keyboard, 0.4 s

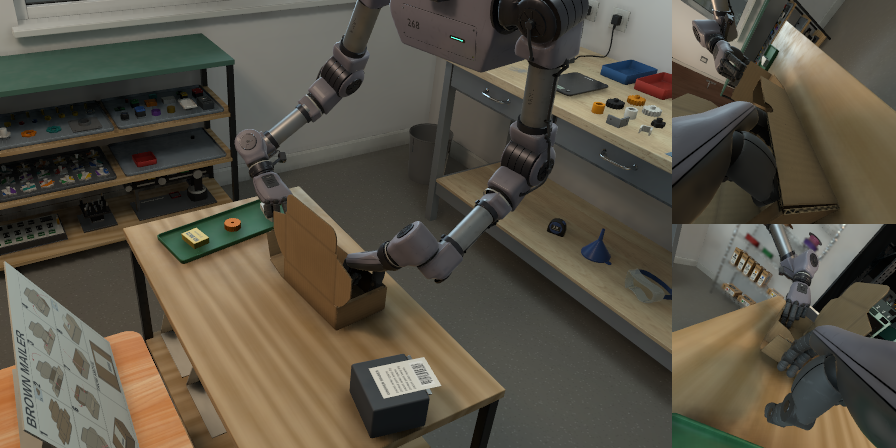R -91 914 1394, 14 97 -21, 53 -25 -81, 44, tips 15 17 124, 23 76 125, 5 76 125, -11 40 66, -27 37 60. L 88 943 1162, -28 94 -18, 64 4 -77, 43, tips 15 -18 124, 23 -76 125, 5 -76 125, -11 -41 66, -27 -38 59. Base. Camera 1742, 2 54 84, 100 -4 0

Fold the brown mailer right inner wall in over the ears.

R> d11 r7 s15 k9 l6 L> z6 index 1 -1 0
